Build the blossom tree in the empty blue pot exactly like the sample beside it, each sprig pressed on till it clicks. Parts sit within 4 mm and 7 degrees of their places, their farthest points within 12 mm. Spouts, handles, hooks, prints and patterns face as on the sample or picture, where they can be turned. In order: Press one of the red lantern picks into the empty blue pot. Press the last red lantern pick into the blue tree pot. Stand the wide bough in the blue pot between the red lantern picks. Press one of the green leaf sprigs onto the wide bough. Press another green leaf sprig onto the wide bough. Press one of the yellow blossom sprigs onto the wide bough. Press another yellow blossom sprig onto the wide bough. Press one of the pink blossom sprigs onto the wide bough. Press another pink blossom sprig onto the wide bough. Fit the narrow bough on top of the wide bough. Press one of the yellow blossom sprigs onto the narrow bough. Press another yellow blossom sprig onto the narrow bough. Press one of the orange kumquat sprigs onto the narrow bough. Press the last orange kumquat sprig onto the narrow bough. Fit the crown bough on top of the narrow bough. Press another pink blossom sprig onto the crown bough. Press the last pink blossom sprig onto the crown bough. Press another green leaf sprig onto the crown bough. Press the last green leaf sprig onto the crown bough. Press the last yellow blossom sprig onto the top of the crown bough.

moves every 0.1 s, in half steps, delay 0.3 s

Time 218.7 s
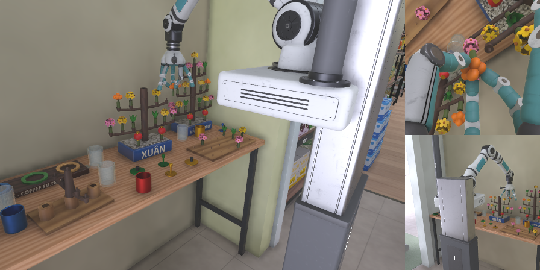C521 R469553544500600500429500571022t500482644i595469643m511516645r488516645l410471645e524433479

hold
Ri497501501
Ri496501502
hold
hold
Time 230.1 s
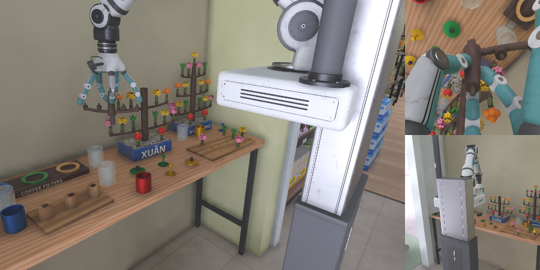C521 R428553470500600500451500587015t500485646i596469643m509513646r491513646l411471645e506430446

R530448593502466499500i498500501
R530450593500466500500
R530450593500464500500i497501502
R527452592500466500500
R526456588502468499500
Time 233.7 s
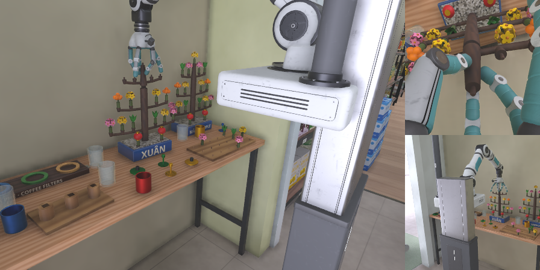C521 R442538523500600500407500538015t500485646i589471645m509513647r491513646l411471645e516431467

R503508500
R503508500
R504510499
R504514499
R504518499
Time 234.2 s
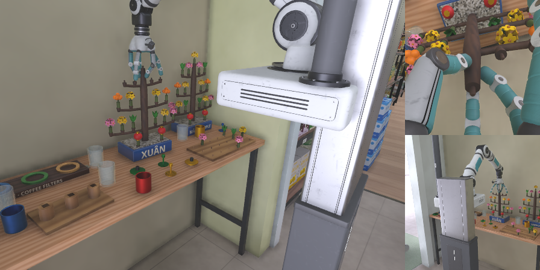C521 R443541523500600500407500538015t500485646i589471645m509512646r491513646l411471645e515432468

R504522499t501525483m486479483
R504526499t500526482m485480484r514480485
R503498500500500500500
hold
Rt500526481m485479483r514480483
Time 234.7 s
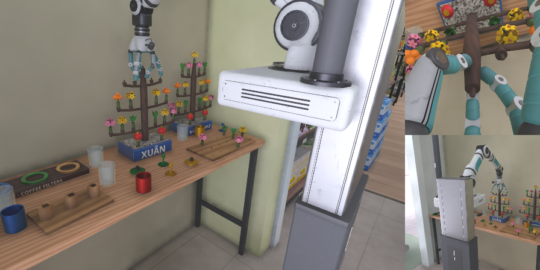C521 R442541523499600500407499538015t500485646i589471645m509512646r491512646l411471645e515432468

hold
hold
hold
R503498498t500523485m487481486r513482487
Rt500510494m494492495r506492495
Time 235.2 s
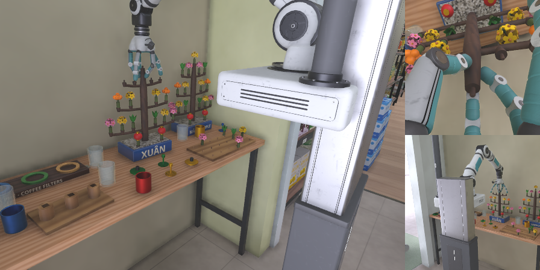C521 R442541523500600500407500538015t500485646i589471645m509513646r491513646l411471645e515432468

R504498499t500499500m499500500r499500500
R504496499m500501500
Rm500501500r500501500
R503494500t500500499m501501499r500501499
R503480500t500499499m501501499r499502499
R503460500t500494499i506498497m504505499r497505499l494498497
R504436499t500490500i512496493m506508500r494508500l486495492
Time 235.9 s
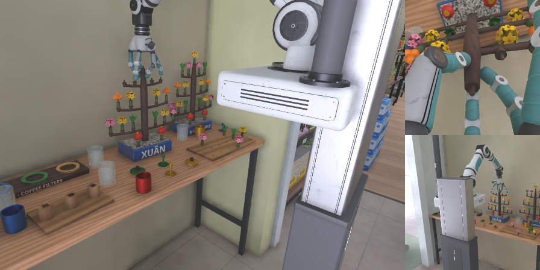C521 R443541523500600500407500538019t500483646i589471645m510514647r490514647l411471645e515431468

R508422501t500489501i513496492m507509501r494508501l484495491
R526432505500502500500t500493501i513496492l485495490
R549458508499506498500i510497493l489497491
R578496514499508498500i508497494m501501500l493498494
R599528518500510500500i507498494r499501500
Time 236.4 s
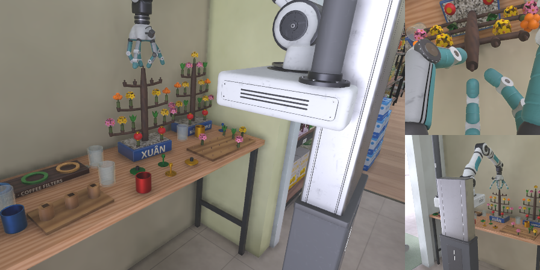C521 R443529523499600500407499538036t500473646i599468640m515521646r485521646l400467639e519427465

R610548520500512500500l497499498
R610558520500512500500
R604564519500510500500
R602568518499510498500
R600570517500510497500l499499498
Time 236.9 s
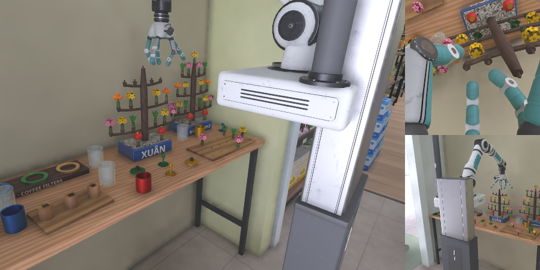C521 R464530527500600500411500545043t500470646i611464630m517524647r483524647l388464630e530420464

R600572517502510499500l498499498
R599574515500510500500
R599576515500510500500l497499497
R598578516502510499500l499500499
R595576516502510499500
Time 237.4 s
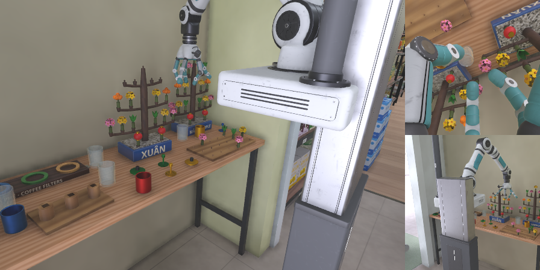C521 R491549532500600500415500553044t500470646i613464629m517524647r483524647l389464631e537420469

R592578516500510500500l499500499
R594580514500510500500
R594580514502510499500
R591580514502510499500
R588580514502510499500
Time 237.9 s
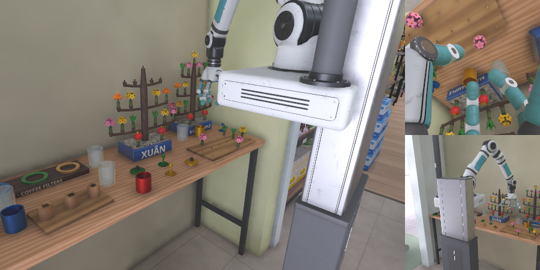C521 R517570537500600499421500561044t500470646i613464629m517524647r483524647l389464631e542426481

R585580513502510499500
R574572512500508500500
R559560508500506500500
R539542505
R521528502502502499500
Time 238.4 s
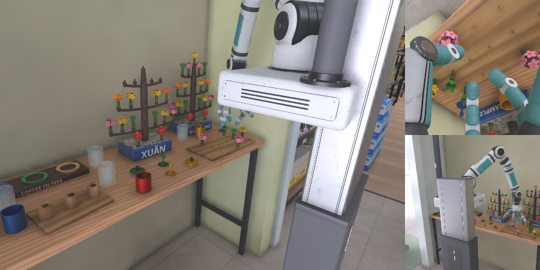C521 R541593541500600500427500568044t500470646i613464629m517524647r483524647l389464631e551438497

R509512498
R503502498
hold
hold
hold
